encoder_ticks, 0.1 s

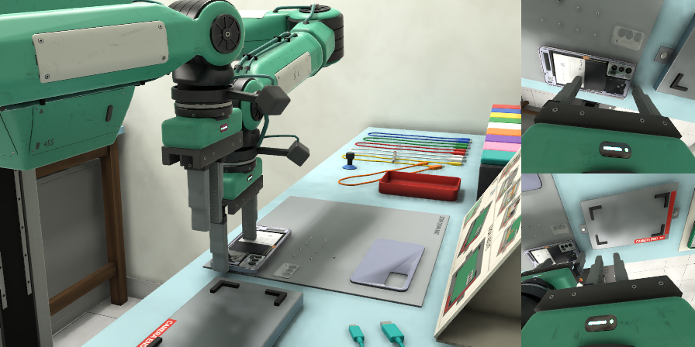R joints 88 52 -83 119 -89 95 -115, 501 -223 113, 0 1 -100, 2 -100 -1, 20. L joints 91 5 -102 98 90 -82 96, 474 -89 19, -1 6 -100, 5 -100 -6, 97. Torso joints 543. Base. Camera 807 -786 337, -38 89 -26, 92 39 0
3045,2640,1100,3399,1033,3124,743,20,3086,2101,891,3161,3071,1120,3138,97,543,0,0,2048

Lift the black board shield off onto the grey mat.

3045,2640,1100,3398,1033,3124,743,20,3081,2126,901,3184,3059,1145,3138,91,543,0,0,2048
